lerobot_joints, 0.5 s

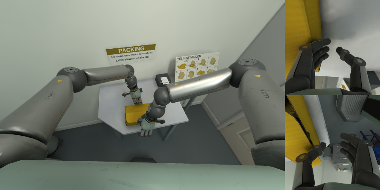R joints 86 22 -113 121 -54 -14 -6, 346 7 933, -4 27 -96, -99 -15 0, 36, tips 0 -26 144, 23 28 147, 0 28 147, -23 28 147. L joints 78 12 -107 62 -60 5 -29, 600 45 866, -1 -18 -98, 99 16 -4, 17, tips 0 19 145, 23 -13 146, 0 -16 146, -23 -17 147. Torso joints 846. Base. Head 1 53. Camera 130 1 1564, 60 1 -80, 2 -100 0
{"right_j1.pos": 86.4, "right_j2.pos": 22.0, "right_j3.pos": -112.6, "right_j4.pos": 121.2, "right_j5.pos": -54.5, "right_j6.pos": -14.2, "right_j7.pos": -5.7, "right_grip.pos": 29, "right_thumb_x.pos": 0.0, "right_thumb_y.pos": -25.9, "right_thumb_z.pos": 144.4, "right_index_x.pos": 23.0, "right_index_y.pos": 28.0, "right_index_z.pos": 146.6, "right_middle_x.pos": 0.0, "right_middle_y.pos": 28.1, "right_middle_z.pos": 146.5, "right_ring_x.pos": -23.0, "right_ring_y.pos": 27.7, "right_ring_z.pos": 146.5, "left_j1.pos": 78.1, "left_j2.pos": 12.2, "left_j3.pos": -106.6, "left_j4.pos": 61.7, "left_j5.pos": -59.9, "left_j6.pos": 5.2, "left_j7.pos": -29.4, "left_grip.pos": 13, "left_thumb_x.pos": 0.0, "left_thumb_y.pos": 18.8, "left_thumb_z.pos": 144.8, "left_index_x.pos": 23.0, "left_index_y.pos": -13.4, "left_index_z.pos": 145.6, "left_middle_x.pos": 0.0, "left_middle_y.pos": -15.8, "left_middle_z.pos": 146.1, "left_ring_x.pos": -23.0, "left_ring_y.pos": -16.9, "left_ring_z.pos": 147.0, "t1.pos": 845.9, "forward.pos": 0.0, "left.pos": 0.0, "turn_left.pos": 0.0, "pan.pos": 1.2, "tilt.pos": 52.7}

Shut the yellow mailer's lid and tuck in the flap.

{"right_j1.pos": 80.4, "right_j2.pos": 22.1, "right_j3.pos": -118.0, "right_j4.pos": 119.9, "right_j5.pos": -45.2, "right_j6.pos": -36.1, "right_j7.pos": -16.0, "right_grip.pos": 35, "right_thumb_x.pos": 0.0, "right_thumb_y.pos": -33.9, "right_thumb_z.pos": 145.3, "right_index_x.pos": 23.0, "right_index_y.pos": 28.1, "right_index_z.pos": 146.6, "right_middle_x.pos": 0.0, "right_middle_y.pos": 28.2, "right_middle_z.pos": 146.4, "right_ring_x.pos": -23.0, "right_ring_y.pos": 28.5, "right_ring_z.pos": 146.5, "left_j1.pos": 77.8, "left_j2.pos": 12.5, "left_j3.pos": -106.6, "left_j4.pos": 62.5, "left_j5.pos": -59.6, "left_j6.pos": 4.6, "left_j7.pos": -29.0, "left_grip.pos": 14, "left_thumb_x.pos": 0.0, "left_thumb_y.pos": 18.4, "left_thumb_z.pos": 144.7, "left_index_x.pos": 23.0, "left_index_y.pos": -20.9, "left_index_z.pos": 147.5, "left_middle_x.pos": 0.0, "left_middle_y.pos": -17.0, "left_middle_z.pos": 146.4, "left_ring_x.pos": -23.0, "left_ring_y.pos": -16.8, "left_ring_z.pos": 147.0, "t1.pos": 845.9, "forward.pos": 0.1, "left.pos": 0.1, "turn_left.pos": 0.0, "pan.pos": 1.2, "tilt.pos": 52.7}
